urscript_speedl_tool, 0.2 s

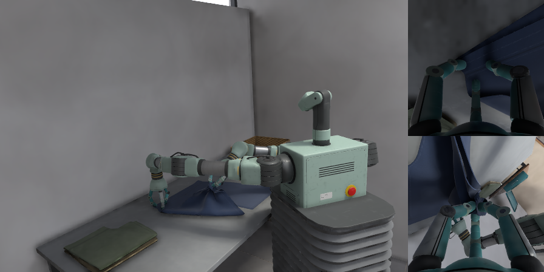R -2 575 1347, -66 58 -49, -30 -79 -54, 1, tips 0 -8 146, 5 7 145, -9 4 145. L -287 695 1429, 0 100 0, 62 0 78, 44, tips 0 30 147, 25 -15 147, -26 -15 146. Base. Camera 1492, -2 24 97, 100 8 0

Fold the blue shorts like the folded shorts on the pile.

speedl(in_tool([0.000, 0.000, 0.000, 0.00, 0.00, 0.00]), a=5) # right
rq_move(180) # right
set_thumb([0.000, 0.000, 0.000]) # right
set_index([0.000, 0.000, 0.000]) # right
set_middle([0.000, 0.000, 0.000]) # right
speedl(in_tool([-0.004, 0.010, 0.000, 0.00, 0.00, 0.00]), a=5) # left
rq_move(193) # left
set_thumb([0.000, -0.005, 0.000]) # left
set_index([-0.005, 0.000, 0.000]) # left
set_middle([0.007, 0.006, 0.000]) # left
set_base([0.000, 0.000, 0.00])
